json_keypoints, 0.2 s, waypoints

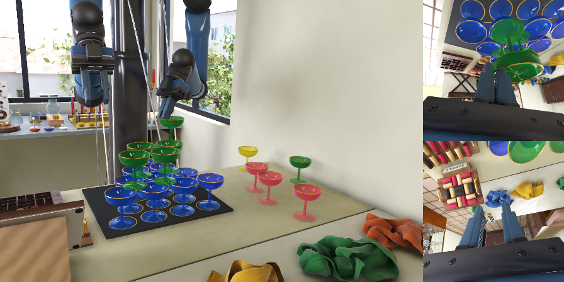R 499 -314 972, 54 -8 -84, 16 99 1, 28. L 336 -58 885, 33 -49 -80, 93 31 20, 7. Base. Camera 1281 -541 1070, -79 56 -24, 57 82 4
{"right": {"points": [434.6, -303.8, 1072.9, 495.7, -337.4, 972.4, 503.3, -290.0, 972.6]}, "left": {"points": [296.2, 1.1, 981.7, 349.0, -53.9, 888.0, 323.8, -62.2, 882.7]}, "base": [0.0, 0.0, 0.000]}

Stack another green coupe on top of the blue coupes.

{"right": {"points": [435.6, -303.9, 1073.4, 496.7, -337.4, 972.8, 504.4, -290.1, 973.1]}, "left": {"points": [299.4, -59.5, 967.7, 335.3, -125.1, 873.3, 315.8, -127.1, 869.4]}, "base": [-0.1, -0.1, 0.000]}
